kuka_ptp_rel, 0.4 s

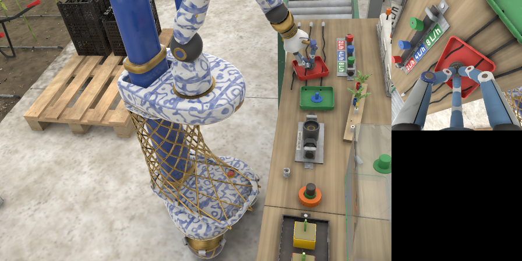R joints -13 18 36 136 -84 12 -97, 367 301 44, 35 31 -88, -65 -59 -47, 8, tips 0 -10 147, 10 6 146, -11 6 146. Torso joints 513. Base. Camera 841 -833 886, -51 52 -68, 80 59 -15

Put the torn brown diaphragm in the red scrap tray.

PTP_REL {A1 -0.63, A2 0.43, A3 -0.58, A4 0.02, A5 -2.46, A6 0.04, A7 2.46}
GRIP(14.8)
SET_thumb({thumb_x 0.0, thumb_y -7.0, thumb_z 1.1})
SET_index({index_x 6.1, index_y 3.9, index_z 1.5})
SET_middle({middle_x -6.1, middle_y 3.4, middle_z 1.4})
